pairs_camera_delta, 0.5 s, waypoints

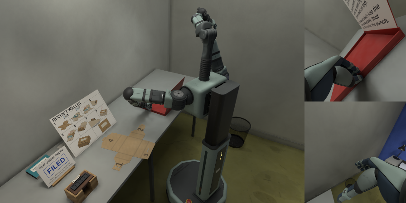R 447 -589 1672, -1 31 95, 100 -2 2, 81, tips 13 -10 103, 18 89 104, 3 90 105, -11 90 102. L -19 64 1776, 16 67 73, -46 70 -55, 0, tips 13 -31 104, 18 -41 105, 3 -42 105, -10 -44 102. Base. Camera 1061, -3 -83 -56

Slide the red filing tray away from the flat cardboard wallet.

R: position x=+1 y=+0 z=+1 rotation rx=+0.0 ry=-0.1 rz=+0.1 | L: position x=+42 y=-43 z=+61 rotation rx=+0.2 ry=-0.1 rz=-0.1 thumb thumb_x=+2 thumb_y=-18 thumb_z=-7 index index_x=-2 index_y=+7 index_z=-3 middle middle_x=+1 middle_y=+4 middle_z=-2 ring ring_x=+0 ring_y=+2 ring_z=-1 | base forward=+0 left=+0 turn_left=+0.0
